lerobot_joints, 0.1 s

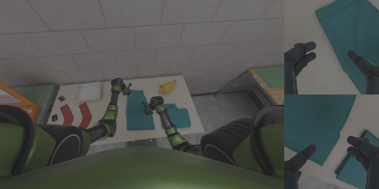R joints -22 -11 107 33 -100 68, 372 -53 974, 22 1 -98, 69 -71 15, 59, tips 0 -39 146, 12 38 147, -12 38 147. L joints -3 10 83 32 -100 59, 551 145 975, 26 3 -97, -53 -83 -17, 60, tips 0 39 146, 12 -38 146, -12 -38 147. Torso joints 838. Base. Head 0 62. Camera 98 0 1824, 47 0 -88, 0 -100 0
{"right_j1.pos": -21.6, "right_j2.pos": -10.7, "right_j3.pos": 106.8, "right_j4.pos": 32.8, "right_j5.pos": -99.9, "right_j6.pos": 67.9, "right_grip.pos": 47, "right_thumb_x.pos": 0.0, "right_thumb_y.pos": -38.9, "right_thumb_z.pos": 145.5, "right_index_x.pos": 11.5, "right_index_y.pos": 37.5, "right_index_z.pos": 146.5, "right_middle_x.pos": -11.5, "right_middle_y.pos": 37.6, "right_middle_z.pos": 146.5, "left_j1.pos": -3.0, "left_j2.pos": 10.5, "left_j3.pos": 83.4, "left_j4.pos": 31.6, "left_j5.pos": -99.8, "left_j6.pos": 59.2, "left_grip.pos": 47, "left_thumb_x.pos": 0.0, "left_thumb_y.pos": 39.1, "left_thumb_z.pos": 145.6, "left_index_x.pos": 11.5, "left_index_y.pos": -37.7, "left_index_z.pos": 146.5, "left_middle_x.pos": -11.5, "left_middle_y.pos": -37.8, "left_middle_z.pos": 146.8, "t1.pos": 837.6, "forward.pos": 0.0, "left.pos": 0.0, "turn_left.pos": 0.0, "pan.pos": 0.0, "tilt.pos": 62.0}

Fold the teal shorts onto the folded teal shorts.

{"right_j1.pos": -21.0, "right_j2.pos": -7.2, "right_j3.pos": 100.3, "right_j4.pos": 30.0, "right_j5.pos": -102.3, "right_j6.pos": 57.8, "right_grip.pos": 48, "right_thumb_x.pos": 0.0, "right_thumb_y.pos": -39.2, "right_thumb_z.pos": 145.5, "right_index_x.pos": 11.5, "right_index_y.pos": 37.9, "right_index_z.pos": 146.6, "right_middle_x.pos": -11.5, "right_middle_y.pos": 38.0, "right_middle_z.pos": 146.5, "left_j1.pos": -4.1, "left_j2.pos": 7.4, "left_j3.pos": 83.9, "left_j4.pos": 28.2, "left_j5.pos": -102.8, "left_j6.pos": 49.8, "left_grip.pos": 48, "left_thumb_x.pos": 0.0, "left_thumb_y.pos": 39.4, "left_thumb_z.pos": 145.6, "left_index_x.pos": 11.5, "left_index_y.pos": -38.0, "left_index_z.pos": 146.5, "left_middle_x.pos": -11.5, "left_middle_y.pos": -38.2, "left_middle_z.pos": 146.8, "t1.pos": 837.7, "forward.pos": 0.1, "left.pos": 0.1, "turn_left.pos": 0.0, "pan.pos": 0.0, "tilt.pos": 62.0}
